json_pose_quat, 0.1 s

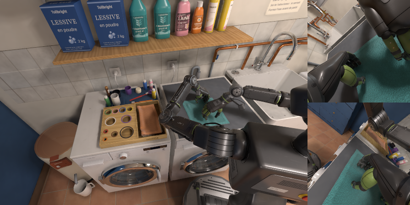R 366 186 42, 0 1 -100, -40 92 1, 54, tips 15 12 124, 21 81 125, 4 81 125, -13 82 122, -28 83 109. L 509 249 31, 0 0 -100, -39 92 0, 42, tips 15 -19 124, 21 -75 126, 4 -75 125, -13 -75 122, -28 -77 110. Base. Camera -276 375 788, 67 20 -72, 24 -97 -5
{"right": {"position": [0.366, 0.186, 0.042], "rotation": [0.001, -0.203, 0.979, 0.003], "gripper": 0.054, "thumb": [0.015, 0.012, 0.124], "index": [0.021, 0.081, 0.125], "middle": [0.004, 0.081, 0.125], "ring": [-0.013, 0.082, 0.122], "little": [-0.028, 0.083, 0.109]}, "left": {"position": [0.509, 0.249, 0.031], "rotation": [0.001, 0.199, -0.980, 0.000], "gripper": 0.042, "thumb": [0.015, -0.019, 0.124], "index": [0.021, -0.075, 0.126], "middle": [0.004, -0.075, 0.125], "ring": [-0.013, -0.075, 0.122], "little": [-0.028, -0.077, 0.110]}, "base": [0.000, 0.000, 0.000]}

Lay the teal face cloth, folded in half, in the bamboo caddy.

{"right": {"thumb": [0.015, 0.013, 0.124], "little": [-0.028, 0.083, 0.110]}, "left": {"position": [0.507, 0.254, 0.028], "index": [0.021, -0.076, 0.125], "ring": [-0.012, -0.075, 0.122], "little": [-0.028, -0.077, 0.109]}}
